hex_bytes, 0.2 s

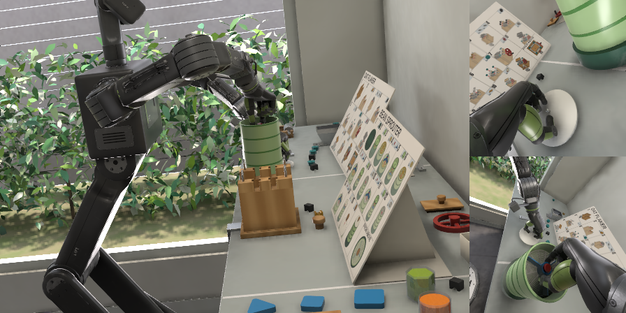R 24 387 1775, -1 100 0, 51 1 86, 13, tips 16 26 124, 15 65 125, 7 44 67, -10 41 60, -22 40 54. L 74 569 1977, 6 100 -5, -83 7 55, 14, tips 17 -27 105, 17 -67 107, 6 -43 74, -10 -40 66, -22 -39 60. Base. Camera 583, -3 26 97, 99 13 0

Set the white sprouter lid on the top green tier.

800800800800800800E417FA7CD80D802839809800800800800800800800800800800800800800800800DB7800800800800800800800800800800800800800800800800800800
